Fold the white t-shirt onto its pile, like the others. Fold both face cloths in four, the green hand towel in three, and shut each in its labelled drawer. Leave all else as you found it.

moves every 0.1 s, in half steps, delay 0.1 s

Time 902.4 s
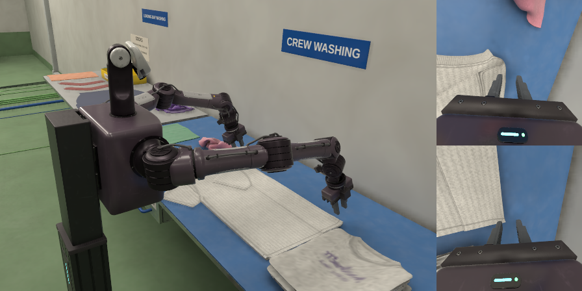C523 R618683543531593521577463551030e540600481 L531683672531593521577463552030e443601626

R460466479495500507500 L465462462497500505500
R446456471494500509500 L452452448495500509500
R441452466494500509500 L447448440492500512500
R439456466494500511500 L446450438492500512500
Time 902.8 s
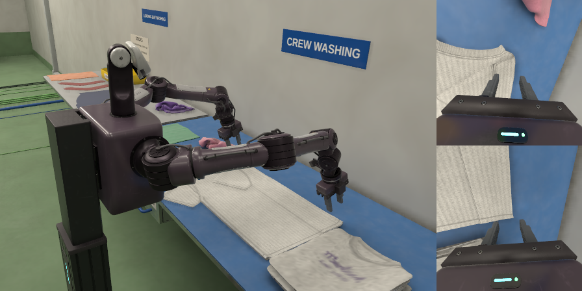C523 R609675539527595517579468553045e540594473 L524674663527595518579468553045e435595630

R439464466494500511500e493470473 L446458438492500510500
R441470466492500512500 L446464438492500510500e474470503
R441476464492500512500 L446472438492500512500e477466498
R440484462494500511500 L444482437494500511500e479468498
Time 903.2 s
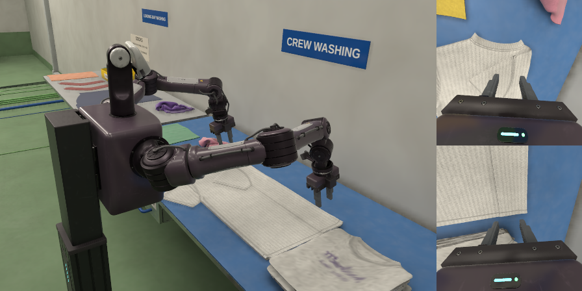C523 R596667531519597513581477554045e539587464 L512665650520597513581477554045e426588632

R442492461494500509500 L444492435494500511500e477474498
R442496461495500507500 L446496434493500507500e475476498
R442500461495500507500 L444500435495500507500e473480499
R442500461495500507500e490494469 L442500435495500507500e476492502
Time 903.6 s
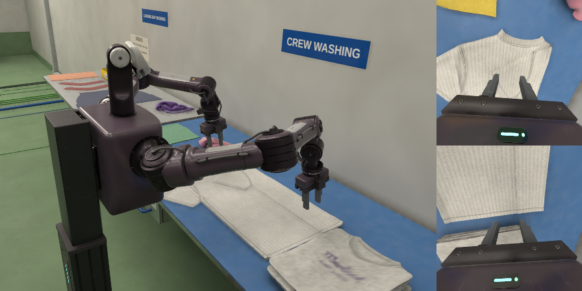C523 R583666523513599509582484555045e537586455 L500663636513599509582484555045e419582632

R442502461495500507500e489490470 L444502435495500507500e476494502
R443502463497500507500e488496468 L444502435495500507500e479484498
R442506461497500507500 L443504433495500507500e479486498
R442508459495500507500 L443504433495500505500e480496500
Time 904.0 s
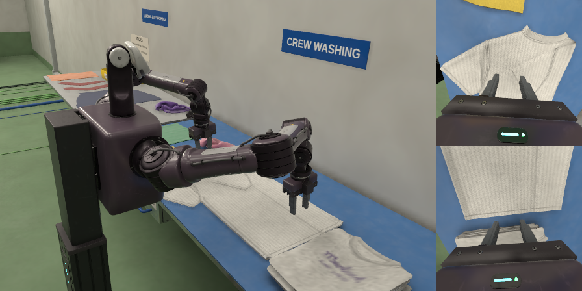C523 R571667515508599506583490555045e534585446 L488664622509599506583490555045e412579632

R442510461495500507500 L441506431495500507500e482502503
R440510462495500505500 L441508433495500507500e486504502
R440514462495500505500e486508468 L441512431495500505500e489492498
R440520460495500507500e485504470 L441512429495500505500e491484494
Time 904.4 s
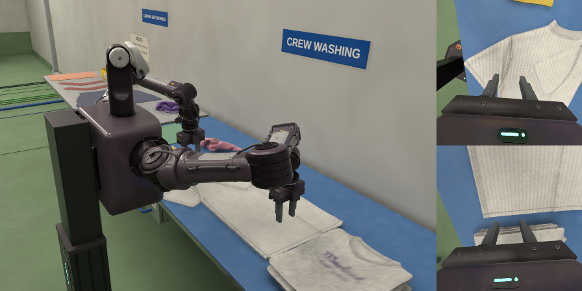C523 R558669506504600502583495555045e531587437 L475666606504600502583495556045e407579633

R449520464497500507500e487504474 L448512438497500505500e497490496
R461516474 L459510454497502505500
R477510486498500502500 L477506474
R491504494 L490504492498500502500
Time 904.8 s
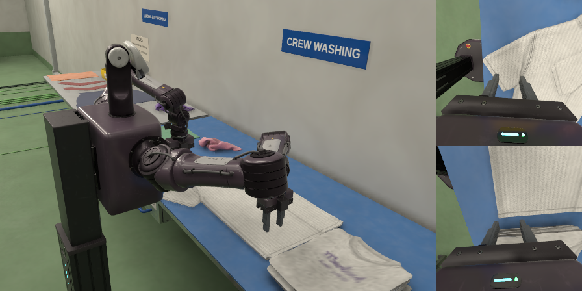C523 R548673499501600501583499555045e528589430 L465668594501600500583499555045e405577632

hold
hold
L498498498
R496500501 L495504497
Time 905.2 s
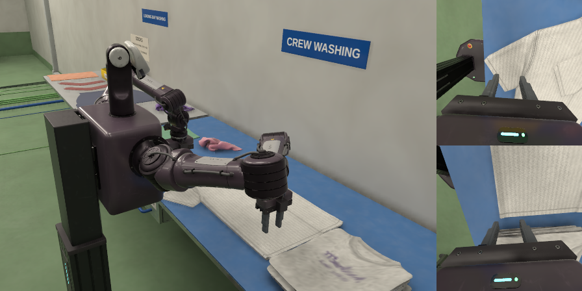C523 R548674499500600500583500555045e527590430 L464669594500600500583500555045e405577632

R494508501 L489516494
R494518501 L484528491
R494526503 L479540487
R494532503 L479548487
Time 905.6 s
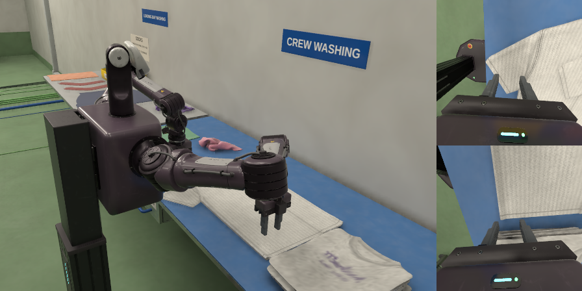C523 R547677499500600500583500555045e528590430 L462673592500600500583500555045e406579633

R494536501 L482550489
R494538501 L484548491e515518505
R496540501500498500500 L488548492e519522505
R496542501 L493550495e514538512
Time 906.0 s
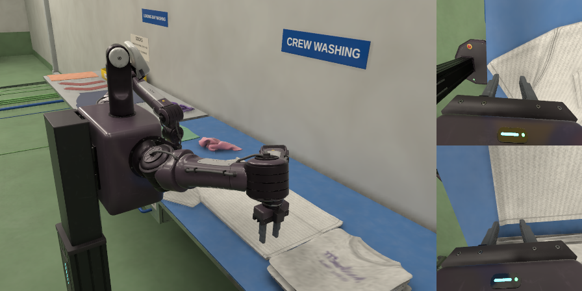C523 R546685500500600500583500556045e529592432 L459685590500600500583500555045e408583634

R498546500500500500500 L496550499e512548512
R498542500 L496544501e510544508
R498532498e508518509 L496534499e503534508
R498520498e505516503 L498520498e501522506
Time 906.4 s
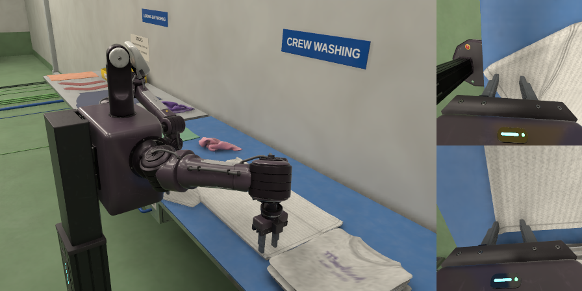C523 R546695500500600500583501556045e531595434 L458695590500600500583500555045e411593636

Le502508502
hold
hold
hold
hold
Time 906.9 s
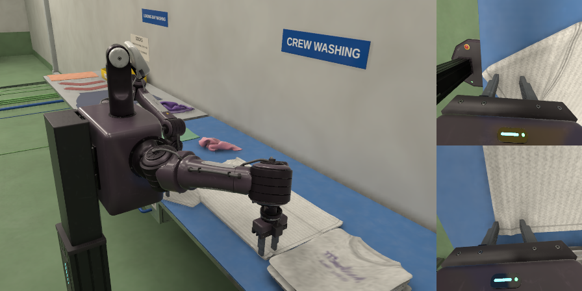C523 R546697500500600500583500556045e532597434 L458697590500600500583500555045e412595637

hold
R498498500 L500500500
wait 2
R500500500
hold
R498498500
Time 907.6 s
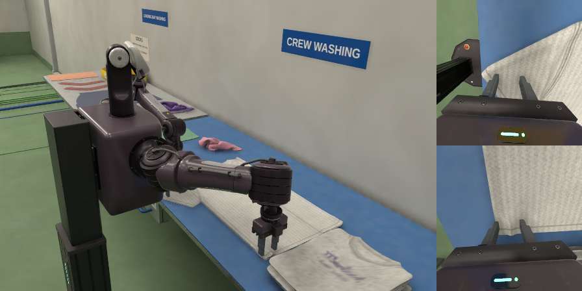C523 R546697500500600500583500556045e532597435 L458697590500600500583500555045e412595637

hold
R498500500 L500502500
R498504498 L500504500
R498506498 L498504498
R498504500 L498504498
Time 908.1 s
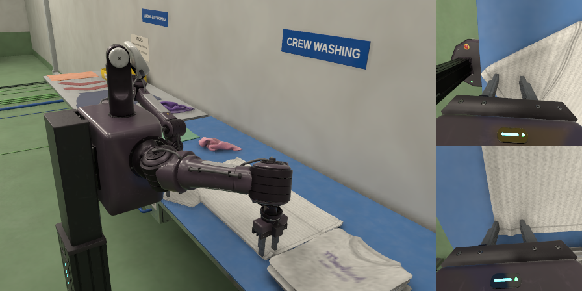C523 R546698500500600500583500556045e532597435 L459698590500600500583500555045e412596637

R498504498 L498506500
R498506498 L498504500
hold
R498506498
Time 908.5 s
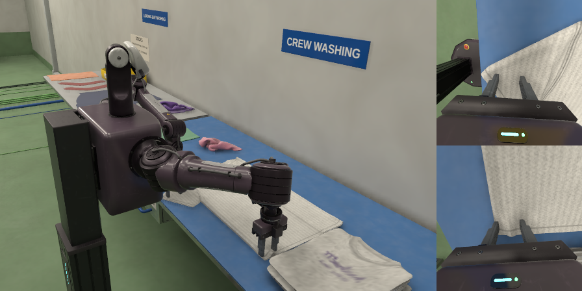C523 R546698500500600500583500556045e532597435 L459698590500600500583500555045e412596637

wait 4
L498502500
hold
hold
R498506498500500500490 L498502500500500500490
R498504498500500500490 L498504500500500500490
R498504498498500500490 L498504500500500500490
R498506498498500500490 L498502500500500500490
R498506498500500502490 L498504500500500500490
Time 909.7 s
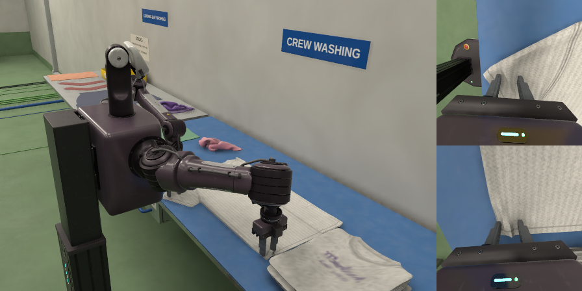C523 R546698500501600500583500556035e532597435 L459698590500600500583500555035e412596637

R496506499500500502490 L498504498500500500490
R496506499500500500490 L498502498500500500490
L498504500500500500490
R497506496498500500490 L498504500500500500490
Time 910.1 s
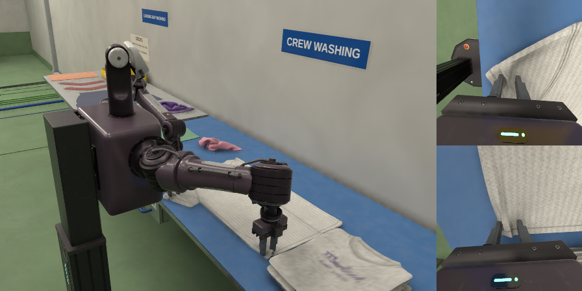C523 R546698501500600501583499556026e532597435 L458698590500600500583500555025e412596637

R497506496498500502490 L498504500500500500490
R497506496498500502492 L498504500500500500490
R497506496500500500492
L498504500500498500492
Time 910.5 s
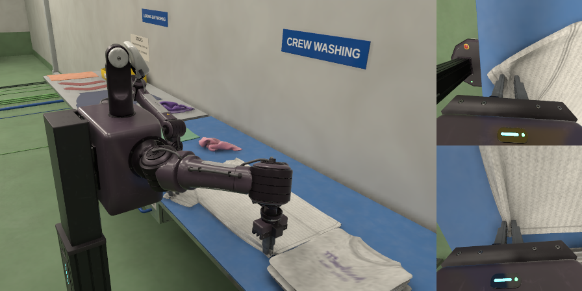C523 R546698501500600500583500556008e532597435 L459698590500600500583500555015e412596637

R495508495 L498504500500498500492
L498506500500500500492
R495506497
L498504498
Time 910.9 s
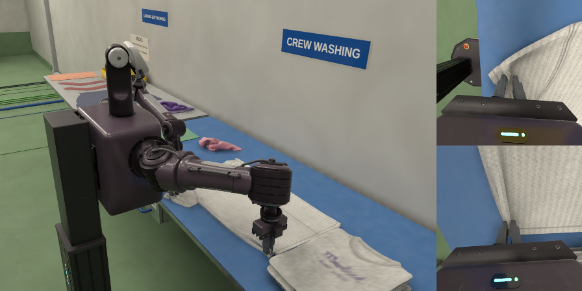C523 R546698501501600501583499556006e532597435 L459698590501600500583500556008e412596637

L498504500500500500495
L498504500
hold
hold
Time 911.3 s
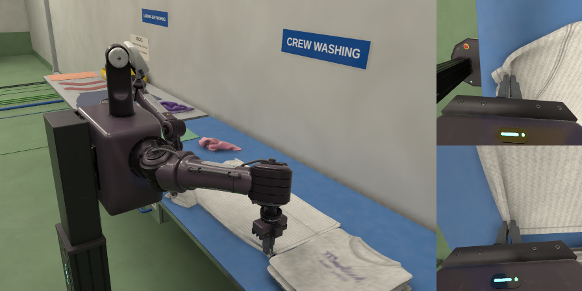C523 R546698501501600501583499556006e532597435 L459698590501600500583500556003e412596637

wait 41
R497500496498502502500 L498492500
R497492496 L500476502
R500484498 L505458503
R500476500498500500495 L507448505
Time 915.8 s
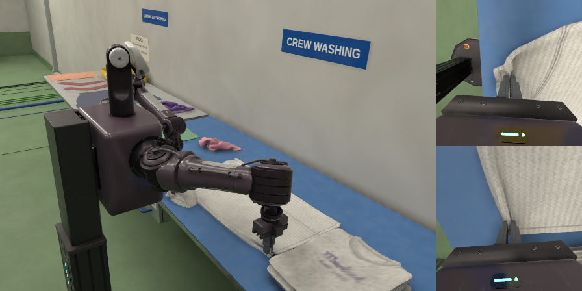C523 R546697500500600500583500555006e532597435 L459694590500600500583500556003e411595637

R502474502 L510446508500500502500
R505476505 L514448512
R507476505 L521450515
R509478506 L525454518e505468491
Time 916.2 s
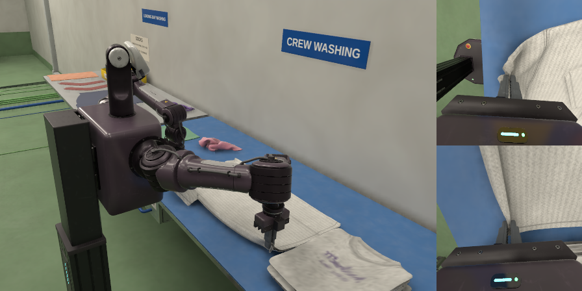C523 R548692501499600499583501555005e532596435 L462683592500600500583500556003e408590636

R512480508 L528456519e510456486
R512480508 L530460521e510462488
R512480508 L532462523e512474490
R512482510 L535466524e516472487
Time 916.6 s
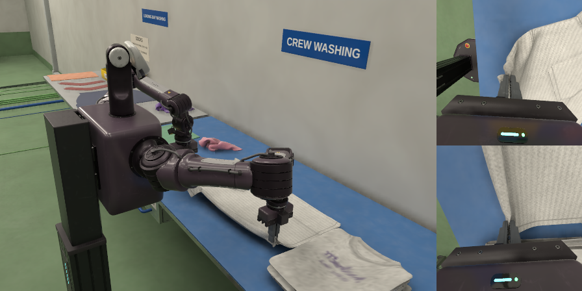C523 R550687503499600499583501555003e532594436 L469673597500600500583501556003e409582634

R514486510 L537468526e520466484
R516486509 L539470528e522472486
R516488509 L542476529
R516490509 L542482529
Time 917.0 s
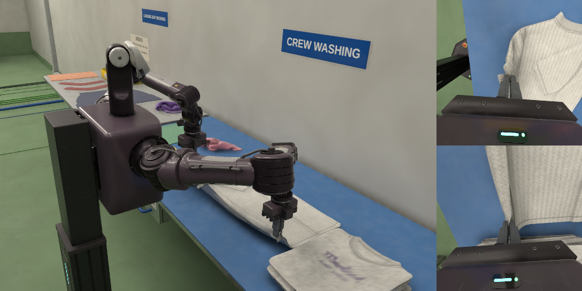C523 R555684506499600499583501555003e533592439 L480666604500600500583501556003e414575631

R516490511 L542484529
R516492511 L542486531
R516494511 L542490531
R516496511 L544494531
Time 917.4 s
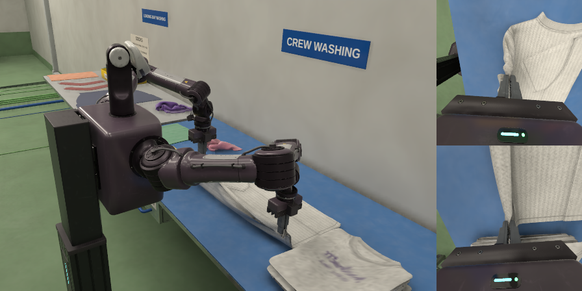C523 R559682508499600499583501555003e534591443 L490663611499600499583501556003e420574629

R516498511500500500500 L544500531e540496485
R516500511 L544504531
R516502511 L544504533
R516502511e506492525 L542508531
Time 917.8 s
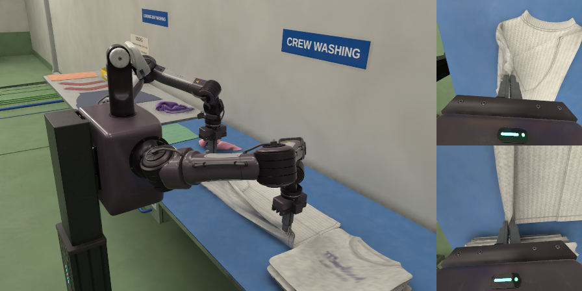C523 R563682511499600499583501555003e535591446 L499663617499600499583501556003e426574626

R514504510 L542514531
R514504512 L542516529
R514508510 L539522528502500498500
R514510510 L537528528
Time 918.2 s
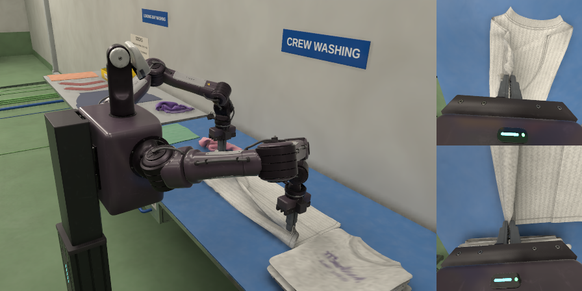C523 R567684513499600499583501555003e537590450 L509667624499600499583501556003e436576623

R514512508 L535532526
R512514508 L532534523
R510516508 L530538521
R509518506 L526544520
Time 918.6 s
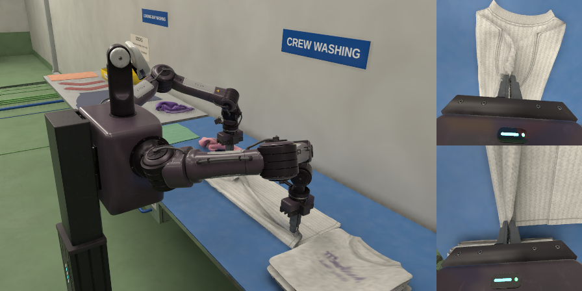C523 R570687515499600499583501555003e538591454 L518674629500600500583500556003e445581620

R507518505 L519546517
R505518503 L514548512
R502522502 L512550508e530550489
R500522502 L508550509e528556489
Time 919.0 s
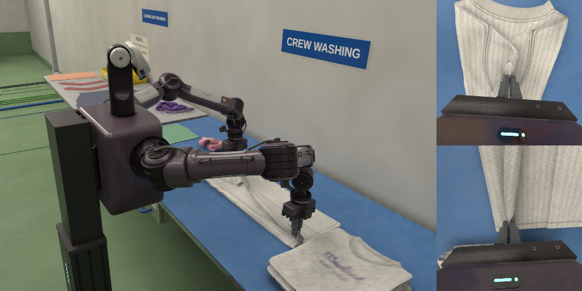C523 R572692516499600499583501555003e539593456 L523685633500600500583500556003e452589618

R500516502 L503542504e521540490
R498510500 L500528502
R498504498 L498514500
R498502498
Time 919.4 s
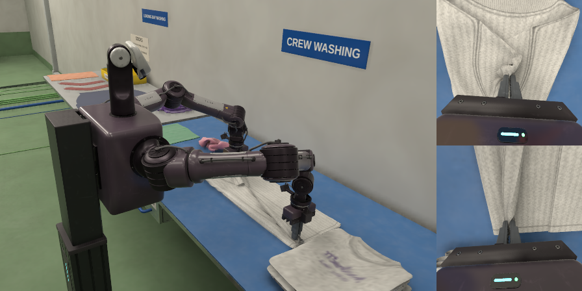C523 R572696517499600499583501555003e539595458 L524694634500600500583500556003e455597617

hold
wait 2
R498500498500500500529 L496500499500500500529
hold
hold
